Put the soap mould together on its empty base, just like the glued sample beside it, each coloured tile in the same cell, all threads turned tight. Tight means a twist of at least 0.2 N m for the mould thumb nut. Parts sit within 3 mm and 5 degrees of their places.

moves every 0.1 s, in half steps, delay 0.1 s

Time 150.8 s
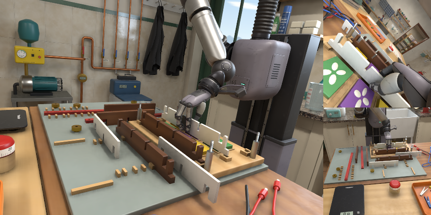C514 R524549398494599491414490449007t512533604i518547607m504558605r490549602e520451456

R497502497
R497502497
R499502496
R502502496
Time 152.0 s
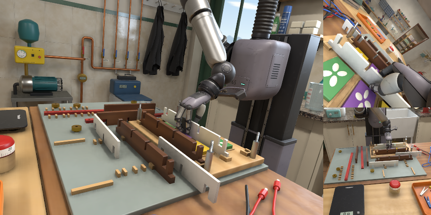C514 R524550397493599491414489449008t511532605i518546606m504558605r489547603e520452455

R503514503500500497500t501506499r502495496
Rt501508498r503497497
R503514503t501509497r503498497
Rt501510495r503497497
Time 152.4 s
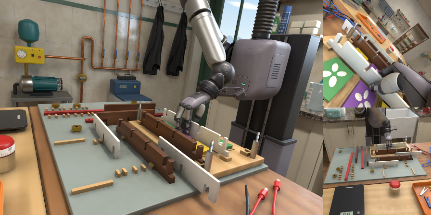C514 R524550397494599490414489450007t511532605i518545606m504558605r489547602e520452455

Rt501509496
Rt501509495r500497499
Rt501511495r497497501
Rt502513495r497497502
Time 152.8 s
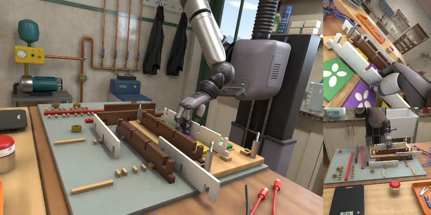C514 R524550397494599490414489450007t511531604i518545606m504558605r492547601e520452455

Rt502515495
Rt502517495r498497501
hold
hold
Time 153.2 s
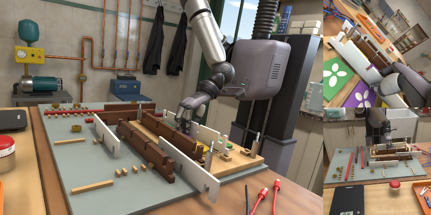C514 R524550397493599490414489450007t511532604i518546606m504558605r488547604e520452455

hold
hold
R501504501
R501494501
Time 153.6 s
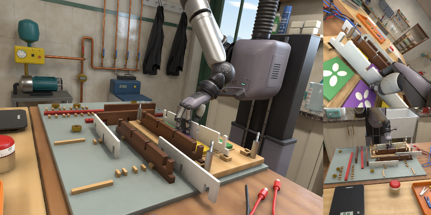C514 R524550398493599490414489450006t511533605i518546607m504558605r487548605e520452455

R501482501
R501474501t499500500r503503498
R501478501r503506499
Rr503507499
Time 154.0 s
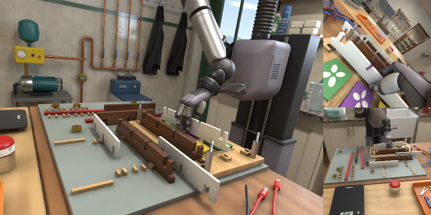C514 R524547398494599491414490449008t511532605i518546607m504558605r488549604e520450457

Rt501504498r504502498
Rt502507497i500497499r503495496
Rt503510496r500491497
hold
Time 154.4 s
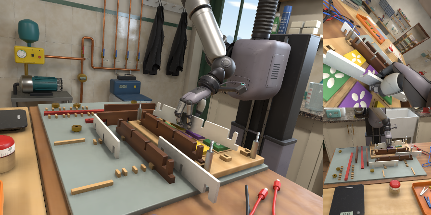C514 R524546398494599491414491449008t510531604i518544606m504558605r492552601e520450458

hold
Rt500501500i500507501r498499502
Rt501502501i498508501r497499502
Ri497508501r497498502
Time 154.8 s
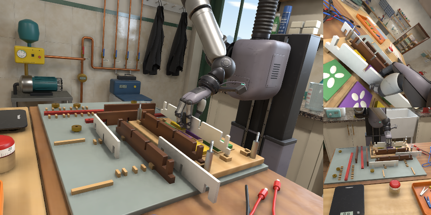C514 R524546398494599491414491449009t511531604i518548607m504558605r490549602e520450458

Ri498507500r500499500
Ri501497499r501500499
Rt500500499i502493498r502501499
Rt499499499
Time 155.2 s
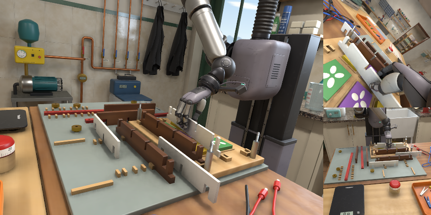C514 R524546398494599491414491449010t512533605i517553607m504558605r489548603e520450458

Ri500495499
Rt500499499i500494498
Rt500501499i500494498
Rt501503498
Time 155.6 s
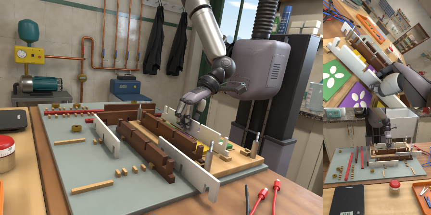C514 R524546398494599491414491449009t511530604i518546605m504558605r490549603e520450458

Rt501505499i499497499
Rt501507499i499499500
Rt502509499i499500500
R499500499503500495500t502510499i499500500
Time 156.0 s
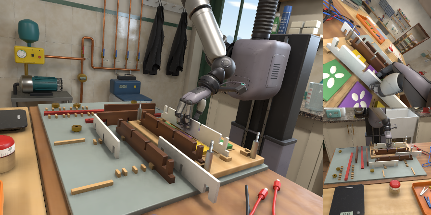C514 R524546398494599491414491449008t511531604i517547606m504558605r490549603e520450458

R497502497506500486500t502510498i500499499r500499499
R496504496
R499506496
R501506499t500497499r500497499
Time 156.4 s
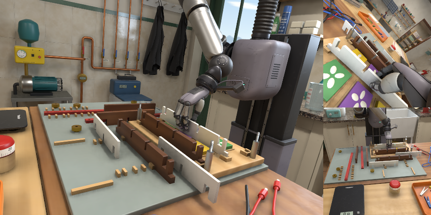C514 R524547397500600494414497449006t512535605i517549606m504558605r489551603e519450459

R504504499t500494499i501494499r501494498
R503502500500502500500t500493499i501492499r501492498
R503502500t500496499i500493499r501493498
Rt501500499r500496499
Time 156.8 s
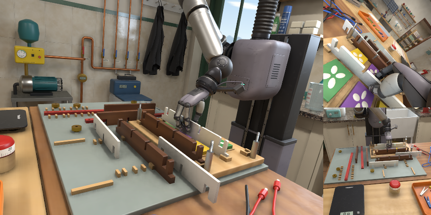C514 R524548397501600494414497450011t511527604i518544605m504558605r490545601e519451458

R504502502500502500500t501506500i499500499r499501500
R503502503
R500502503499500499500
R499504501
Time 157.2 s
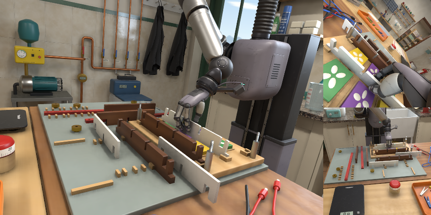C514 R524548397501600494413497450010t511529605i518545605m504558605r489546602e519451458

R499506501
R500506500499500499500i500503501r501504501
Ri500505501r502505501
Ri500505501r502506501
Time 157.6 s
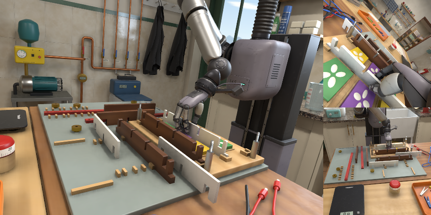C514 R524549398502600493413498450009t512530604i518547605m504558605r489548602e518452458

Ri500502500r501502501
Ri500499500r499498500
Rt501502500i500497500
Rt501503500r499497499
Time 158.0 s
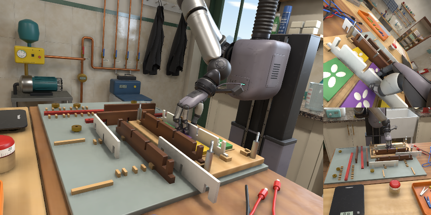C514 R524549398502600493413498450009t512532604i518549606m504558605r490551603e518452458

Rt501504499i500498499
Ri500497498r500497498
Rt501502500r500497499
R501496499t500501500i500499500r500499500
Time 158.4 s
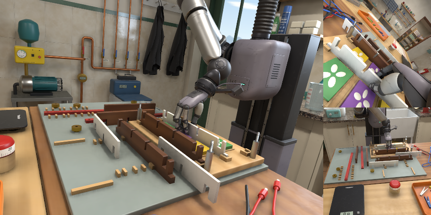C514 R524549398502600493413498450008t512532604i518548605m504557605r490549602e518452458

R501492499t500499500i500502501m500501500r500502501
R500482500t500498500i500503501m500503500r500504500
R500468500t500497500i500504501m500504500r500505500
R492446494t500496500i500505500m500505500r500505500
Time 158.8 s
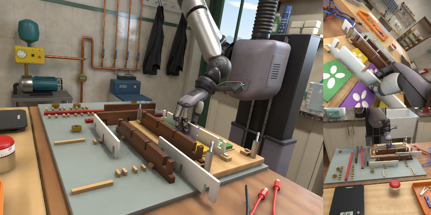C514 R524548398502600493413498450012t512530605i518550606m504559605r489551602e518451459

R478432485501498501500t500494500i500507500m500501500r500504500
R455438468m500498500
R433458452504496502500i500503500m500495500
R415480441507496502500i500500499m500494500
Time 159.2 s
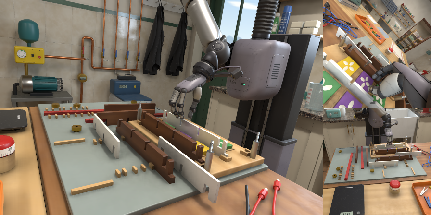C514 R518537394501600493414498449021t512525605i518556606m504560605r489556602e519447464

R407492435507496502500i500499499
R406500434507496502500t501500500r500499500
R409504437507496502500i500499500
R422522446504496502500
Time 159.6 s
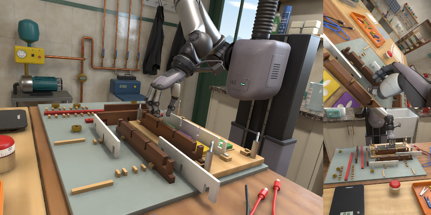C514 R502536382501600498415500447019t512524605i518556605m504555605r489556602e515452462

R439540458504496502500
R465546475
R487540488
R499524496
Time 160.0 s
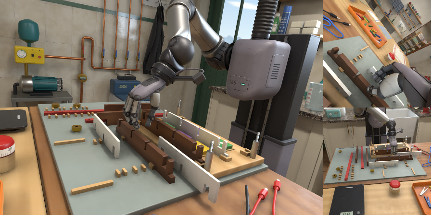C514 R491542376501600501416501445019t513524605i518555605m504555605r489555602e512461455

hold
R501502501
hold
hold
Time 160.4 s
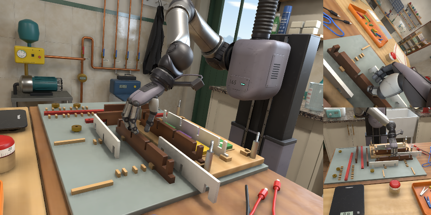C514 R491545375500600501416501445019t513524605i518555605m504555605r489555602e511463454

R503498500
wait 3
R503514500
R503528500
R503538500
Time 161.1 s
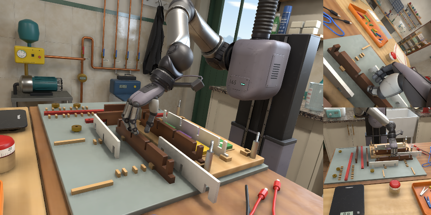C514 R492546376500600501416501445019t513524605i518555605m504555605r489555602e511463454

R503536500499500501500
R501526501
hold
hold
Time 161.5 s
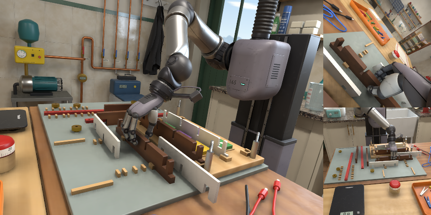C514 R492552375500600500416500445019t513524605i518555605m504555605r489555602e511466452

hold
Rt500507500i500494500r500494500
Ri500493500
hold
Ri500496500
